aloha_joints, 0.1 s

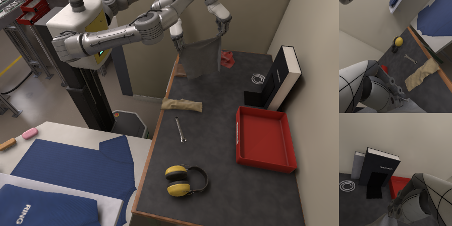R joints 105 17 -72 64 65 -98 102, 768 75 1294, 6 10 -99, 82 -57 0, 0, tips 18 47 135, 24 56 136, 6 53 136, -11 51 131. L joints 84 61 -68 133 71 -57 15, 562 50 1193, 32 7 -95, -23 97 0, 0, tips 17 -43 135, 28 -51 135, 6 -53 136, -11 -51 131. Torso joints 808. Base. Camera 689 -902 1820, -12 61 -78, 98 19 -1
[1.462, 1.064, -1.195, 2.319, 1.235, -0.989, 0.266, 0.00, 0.017, -0.043, 0.135, 0.028, -0.051, 0.135, 0.006, -0.053, 0.136, -0.011, -0.051, 0.131, 1.829, 0.302, -1.261, 1.125, 1.134, -1.711, 1.776, 0.00, 0.018, 0.047, 0.135, 0.024, 0.056, 0.136, 0.006, 0.053, 0.136, -0.011, 0.051, 0.131, 0.808, 0.000, 0.000, 0.000]

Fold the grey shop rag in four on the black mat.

[1.483, 1.114, -1.159, 2.299, 1.448, -0.967, 0.179, 0.00, 0.020, -0.068, 0.124, 0.022, -0.039, 0.129, 0.006, -0.044, 0.132, -0.011, -0.051, 0.131, 1.820, 0.265, -1.280, 1.091, 1.128, -1.722, 1.771, 0.00, 0.021, 0.071, 0.124, 0.021, 0.040, 0.130, 0.006, 0.044, 0.131, -0.011, 0.052, 0.131, 0.808, 0.000, 0.000, 0.000]
